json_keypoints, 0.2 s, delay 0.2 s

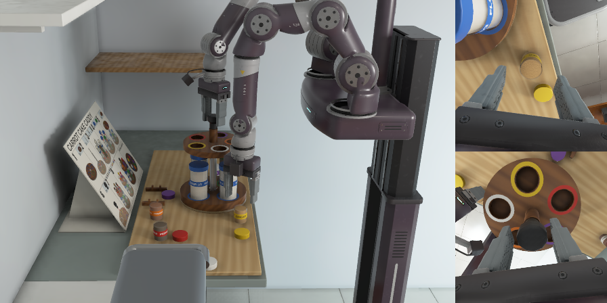R 423 -5 278, 1 1 -100, 63 -78 0, 54. L 345 146 97, 1 0 -100, -86 50 0, 70. Base. Camera 436 1548 798, -3 -93 -37, -100 3 1
{"right": {"points": [422.7, -5.3, 397.5, 400.0, 24.2, 277.5, 446.8, -33.5, 277.5]}, "left": {"points": [344.4, 145.3, 217.3, 306.1, 168.4, 97.2, 384.2, 122.8, 97.5]}, "base": [0.0, 0.0, 0.000]}

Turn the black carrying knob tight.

{"right": {"points": [423.5, -5.4, 396.9, 389.6, 7.6, 276.7, 459.1, -18.4, 277.2]}, "left": {"points": [344.4, 145.1, 217.3, 306.1, 168.2, 97.2, 384.2, 122.6, 97.5]}, "base": [-0.1, -0.1, 0.000]}
